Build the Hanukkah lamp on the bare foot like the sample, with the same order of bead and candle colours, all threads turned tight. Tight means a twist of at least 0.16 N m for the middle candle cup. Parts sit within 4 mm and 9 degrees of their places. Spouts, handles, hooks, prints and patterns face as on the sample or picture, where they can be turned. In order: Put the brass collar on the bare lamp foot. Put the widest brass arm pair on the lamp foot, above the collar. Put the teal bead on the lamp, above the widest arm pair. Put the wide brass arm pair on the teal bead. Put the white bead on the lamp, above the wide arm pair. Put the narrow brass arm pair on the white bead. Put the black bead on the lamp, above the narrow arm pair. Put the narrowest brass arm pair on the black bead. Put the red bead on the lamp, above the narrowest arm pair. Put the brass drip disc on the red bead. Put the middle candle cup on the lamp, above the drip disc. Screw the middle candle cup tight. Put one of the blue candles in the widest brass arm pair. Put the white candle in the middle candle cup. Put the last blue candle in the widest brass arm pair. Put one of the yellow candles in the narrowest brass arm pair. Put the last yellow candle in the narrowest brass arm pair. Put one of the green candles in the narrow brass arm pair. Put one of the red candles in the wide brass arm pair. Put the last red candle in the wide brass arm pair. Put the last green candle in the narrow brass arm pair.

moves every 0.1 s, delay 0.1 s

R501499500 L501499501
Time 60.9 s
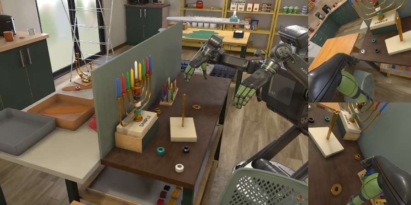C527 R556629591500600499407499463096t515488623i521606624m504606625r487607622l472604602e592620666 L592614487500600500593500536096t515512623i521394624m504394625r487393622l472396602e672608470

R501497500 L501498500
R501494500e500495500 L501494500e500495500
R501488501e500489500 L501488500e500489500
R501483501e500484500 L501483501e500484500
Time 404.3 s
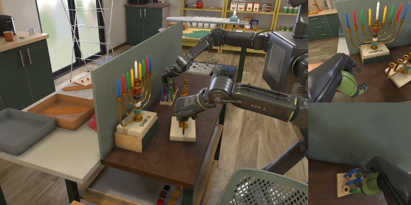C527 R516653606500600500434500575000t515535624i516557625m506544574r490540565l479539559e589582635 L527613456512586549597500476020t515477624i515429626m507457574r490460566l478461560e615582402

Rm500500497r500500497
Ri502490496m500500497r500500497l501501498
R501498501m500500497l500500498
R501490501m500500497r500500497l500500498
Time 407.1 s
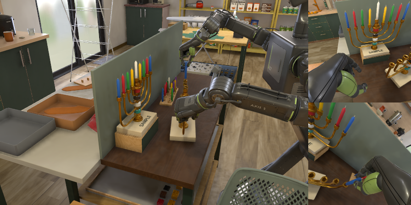C527 R537600567500600502405499532000t515537624i516557626m506545562r490542556l478542551e590555630 L527613456512586549597500476020t515477624i515429626m507457574r490460566l478461560e615582402

R502506501
R501505501
R501505501
R501503501
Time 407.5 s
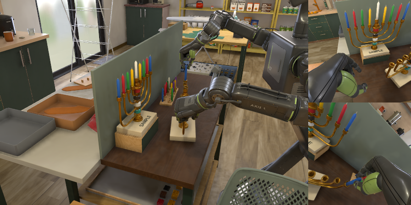C527 R537603567499600502405498532000t515537624i516557626m506545562r490542556l478542551e589556631 L527613456512586549597500476020t515477624i515429626m507457574r490460566l478461560e615582402

hold
hold
R502504501t503511496i502488495r500501500
R502507501t503513496i502486495
R502508501501500500500t502513495
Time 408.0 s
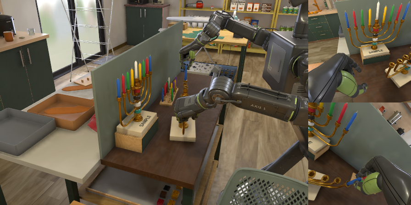C527 R537605567499600502405498532000t516536624i516557625m506545562r490542556l478542551e589557631 L527613456512586549597500476020t515477624i515429626m507457574r490460566l478461560e615582402

R502508501t502514495
hold
hold
R501502502
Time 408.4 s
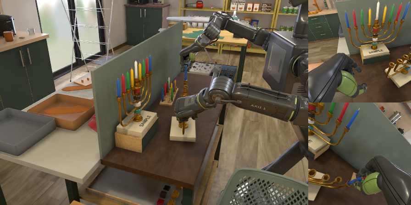C527 R537606567498600503405497532000t516537624i516557626m506545562r490543556l478542551e589558631 L527613456512586549597500476020t515477624i515429626m507457574r490460566l478461560e615582402

R501500502
hold
R502500501
R502500501
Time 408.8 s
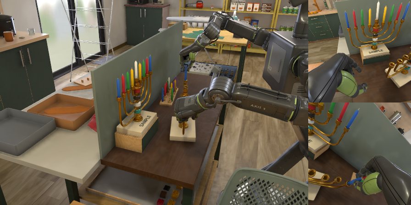C527 R537606567499600503405498532000t516537624i516557626m506545562r490543556l478542551e589558631 L527613456512586549597500476020t515477624i515429626m507457574r490460566l478461560e615582402

hold
Rt501510497i502489496
Rt500503499i500496499
Rt500499500i500501500
Rt500497500i499503500
Rt500495500i499505500
Rt500491500i499509499m500499505r500499502l500498503
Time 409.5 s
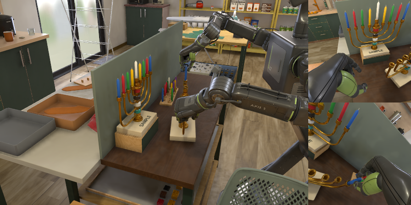C527 R537606567499600503405498532003t515534624i516560626m506545562r490543556l478542551e589558631 L527613456512586549597500476020t515477624i515429626m507457574r490460566l478461560e615582402

Rt500494500m500499504r500498506l500499503
Ri500504500m500499508r500499504l501498506
Rm500500505l501500504
Ri500499500m500501504r500500502l500500503
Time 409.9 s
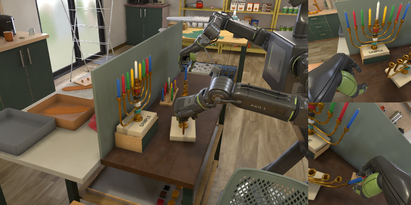C527 R537606567499600503405498532013t515528624i515568625m506543569r490541561l478540556e589558631 L527613456512586549597500476020t515477624i515429626m507457574r490460566l478461560e615582402

R501497501m500500502l500500502
R501488501i500499500m500500502r500500502
R501480503499501500500m500500502r500500502
R499482513499504501500m500500502r500500502l501500501
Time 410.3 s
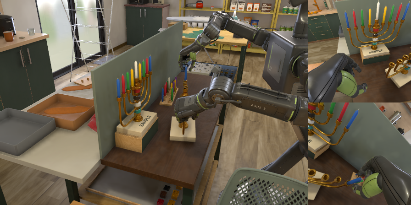C527 R537603568499600503405498532013t515527624i515567625m507544572r490541563l478540558e589556631 L527613456512586549597500476020t515477624i515429626m507457574r490460566l478461560e615582402

R497490526499509502500r500500502e511496512
R494503538498513502500l500499501
R493515545497515502500r500499501l500499501
R493522547497516503500r500499501
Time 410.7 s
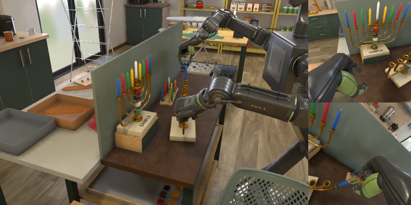C527 R535602579497600500411497546013t515527624i515567625m507544574r490541565l478539559e595558638 L527613456512586549597500476020t515477624i515429626m507457574r490460566l478461560e615582402

R493524546498516503500
R493524546498516503500
R493523546497516503500
R494523545497516503500
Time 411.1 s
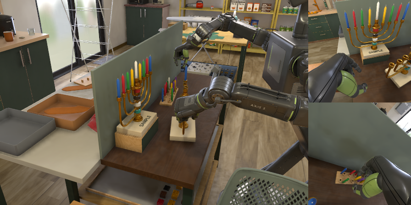C527 R532611597493600498423496564013t515527624i515567625m507544574r490540566l479539560e600563644 L527613456512586549597500476020t515477624i515429626m507457574r490460566l478461560e615582402

R494524545498516503500
R493524545498516503500
R493524546498516503500
R493523545498516503500e509509507
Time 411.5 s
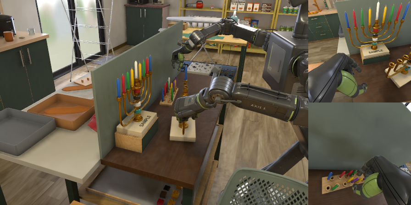C527 R528622616488599496441496580013t515527624i515567625m507544574r490540566l479539560e606570650 L527613456512586549597500476020t515477624i515429626m507457574r490460566l478461560e615582402

R493523546498516503500e505508504
R494523545497516503500
R494524544497516503500
R494527542498515502500
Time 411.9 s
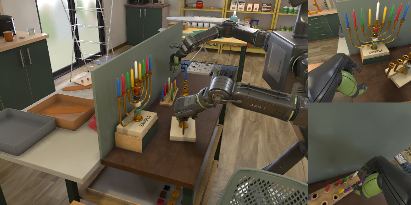C527 R524634639483598495465499593013t515527624i515567625m507544574r490540566l479539560e609575653 L527613456512586549597500476020t515477624i515429626m507457574r490460566l478461560e615582402

R494527537499513502500
R497526524499509502500
R499521510
R501512502
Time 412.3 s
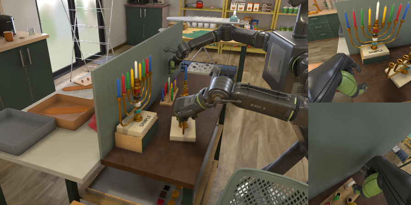C527 R522646652480598496480501598013t515527624i515567625m507544574r490540566l479539560e608580652 L527613456512586549597500476020t515477624i515429626m507457574r490460566l478461560e615582402

hold
hold
hold
hold
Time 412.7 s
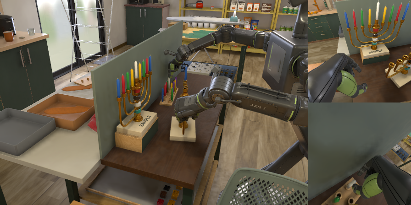C527 R522648652480598496480500598013t515527624i515567625m507544574r490540566l479539560e608581652 L527613456512586549597500476020t515477624i515429626m507457574r490460566l478461560e615582402

hold
hold
R500498499
hold
R501499500
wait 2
R499504498t500504500i500495500
R498509497
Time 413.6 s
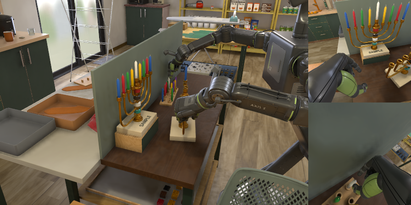C527 R521648652480598496480500598013t515527624i515567625m507544574r490540566l479539560e607581651 L527613456512586549597500476020t515477624i515429626m507457574r490460566l478461560e615582402

R499512498t499504500i500495500
R500510499t500503500i501495500
R501506500t500503500i501495500
Rt500503500i501494500
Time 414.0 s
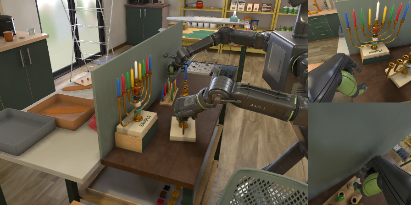C527 R521652651480598496480500598005t515532624i516561626m507544574r490540566l479539560e606582650 L527613456512586549597500476020t515477624i515429626m507457574r490460566l478461560e615582402

Rt500504500i500495500
Rt500501500i500498499
Rt501505498i501494497m500500499r500500499l500500499
Rt501510497i502490496m500500497r500500497l501500497
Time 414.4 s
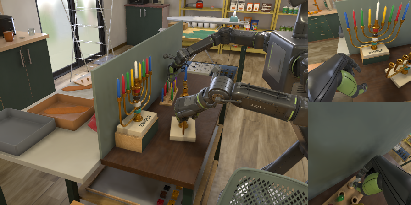C527 R521653651480598496480500598002t515533625i516557626m507544574r490540566l479539560e606583650 L527613456512586549597500476020t515477624i515429626m507457574r490460566l478461560e615582402

hold
Rt500510497m500500497r500500497l501501497
R501497500m500500497r500500497l501501497
R501489500t501510497i501490497m500500497r500500497
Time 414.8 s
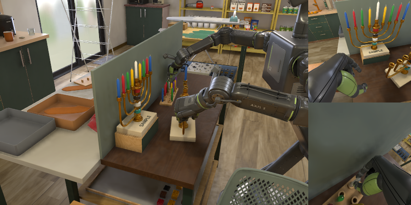C527 R521653651480598496480500598000t515534624i517556625m507544571r490540563l479539557e606583650 L527613456512586549597500476020t515477624i515429626m507457574r490460566l478461560e615582402

R501479499m500500497r500500497l500500498
R501467496500499500500
R502459492500498500500i502490496m500500497r500501497l500500498
R504456482500495500500
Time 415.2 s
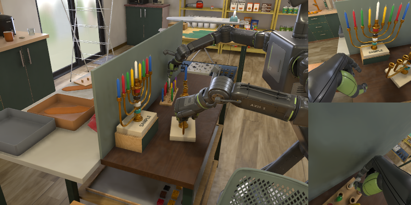C527 R521645650480598496480500598000t515535624i516556626m507544567r490540559l479540554e607580651 L527613456512586549597500476020t515477624i515429626m507457574r490460566l478461560e615582402

R506458471500491500500m500500497l500501498e504483502
R507462462500488499500e500483499
R508466458500487499500m500501498r500501499l500501499
R508471455500487499500
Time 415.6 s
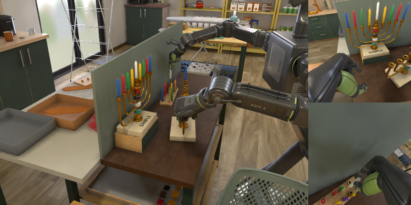C527 R523627639480598494468500595000t515535624i517556625m507544564r490541557l478541552e609573652 L527613456512586549597500476020t515477624i515429626m507457574r490460566l478461560e615582402

R507472454499487500500
R507474453499486500500r499502499l500501500
R507476453500486499500
R506476452500486500500
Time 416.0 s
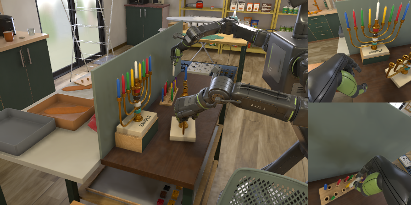C527 R526614616483598489448500585001t515535624i517556625m507545563r490543556l478542551e605567649 L527613456512586549597500476020t515477624i515429626m507457574r490460566l478461560e615582402

R505477452500486500500
R505478451499486499500e483485483
R504479450499486499500e482483480
R504479450500486500500e482486479
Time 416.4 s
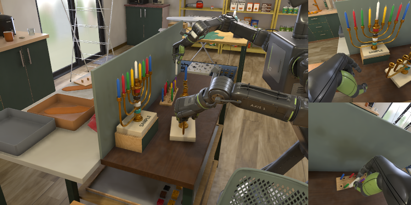C527 R528606598486598487433500574001t515535624i517556625m507545563r490543556l478542551e601563645 L527613456512586549597500476020t515477624i515429626m507457574r490460566l478461560e615582402

R504481451500487500500e481489477
R504481451499487500500e482488476
R504480450499486500500
R504481451500486500500
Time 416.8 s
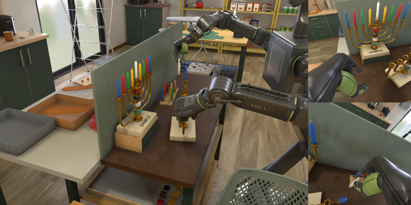C527 R529597575489598484419500559001t515535624i517556625m507545563r490543556l478542551e593557635 L527613456512586549597500476020t515477624i515429626m507457574r490460566l478461560e615582402

R504482451500487500500
R505486449499488500500
R505491448499489500500
R505499449500491500500
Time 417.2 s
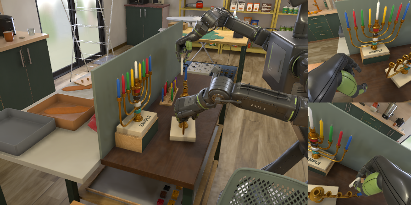C527 R531590550493598482409501540001t515535624i517556625m507545563r490543556l478542551e584551618 L527613456512586549597500476020t515477624i515429626m507457574r490460566l478461560e615582402

R505506452500493500500
R504510463499496500500
R504511476
R503507490t503510497i501491497
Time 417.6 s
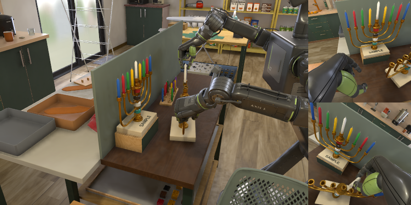C527 R532593531495598482405501532001t515535624i517556625m507545563r490543556l478542551e578552606 L527614456512586549597500476020t515477624i515429626m507457574r490460566l478461560e615582402

R502502498
hold
hold
hold
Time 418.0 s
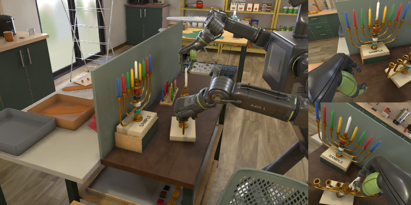C527 R532594529495598481405501533001t517535624i516556625m507545563r490543556l478542551e578552605 L527613456512586549597500476020t515477624i515429626m507457574r490460566l478461560e615582402

hold
R502502501501500503500t500510497
R503505502501500505500
R503505502501500504500
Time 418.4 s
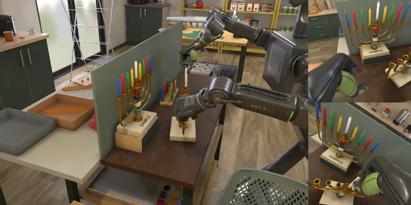C527 R532595529492598482405498532001t517535624i516556625m507545563r490543556l478542551e578552605 L527613456512586549597500476020t515477624i515429626m507457574r490460566l478461560e615582402

R502505502501500502500
R501505501
R501504501
R501504501
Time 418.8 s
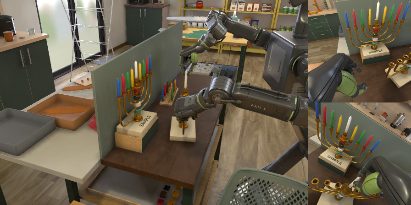C527 R532598529490598483405496532001t516535624i516556625m507545563r490543556l478542551e578553605 L527613456512586549597500476020t515477624i515429626m507457574r490460566l478461560e615582402

R501505501
hold
R502502502t499509497
hold
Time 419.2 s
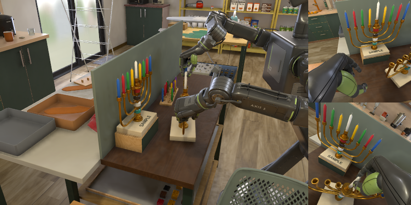C527 R532599529489598483406495532001t516535624i516556625m507545563r490543556l478542551e578554605 L527613456512586549597500476020t515477624i515429626m507457574r490460566l478461560e615582402

hold
R501503501t500511497i502488496
R501507501t500512496i502487495
R501509501
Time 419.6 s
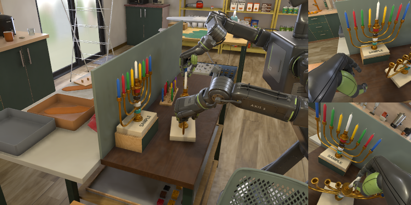C527 R532600529489598483405495532000t516535624i516556625m507545563r490543556l478542551e577555605 L527613456512586549597500476020t515477624i515429626m507457574r490460566l478461560e615582402

R501508501i502487495
R502505501
R502505502500500500500
R501503502
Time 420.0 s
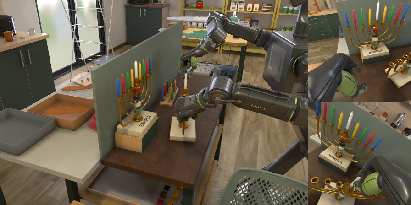C527 R533602529489598483406495532000t516535624i516556625m507545563r490543556l478542551e577555605 L527613456512586549597500476020t515477624i515429626m507457574r490460566l478461560e615582402

R501501501
R501501501
hold
hold
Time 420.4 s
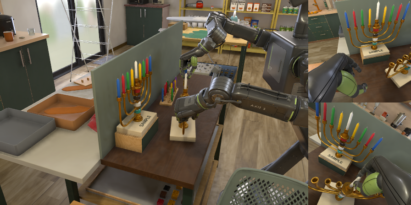C527 R532601529489598483405495532000t516535624i516556625m507545563r490543556l478542551e577555605 L527613456512586549597500476020t515477624i515429626m507457574r490460566l478461560e615582402

R501499501
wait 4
R501499501
hold
hold
Rt500509497i502491497
Rt500503499i501497499
Rt500499500i500501500
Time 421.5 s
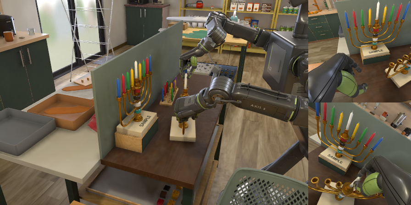C527 R532601529489598483406495532001t516534624i517556625m507545563r490543556l478542551e577555605 L527613456512586549597500476020t515477624i515429626m507457574r490460566l478461560e615582402

Rt500497500i499503500
Rt500495500i499506500m500500501
Rt500492500i499510499m500500502r500499502l500500503
Rt499496500i499507500m500499507r500498506l501498505
